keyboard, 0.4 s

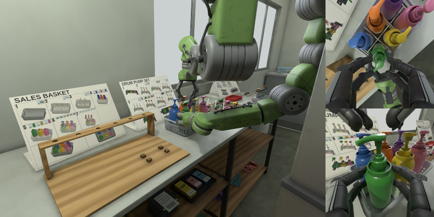R 123 337 891, -16 24 96, 99 0 17, 46, tips 19 -31 145, 18 31 145, -18 34 146, -18 -34 146. L 124 232 890, 1 100 1, 99 -1 -12, 31, tips 18 24 147, 18 -24 146, -18 -22 146, -18 21 146. Base. Camera 1276, 0 31 95, 100 0 0

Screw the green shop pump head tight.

R> w1 x15 ring 0 1 0 L> r1 s1 q33
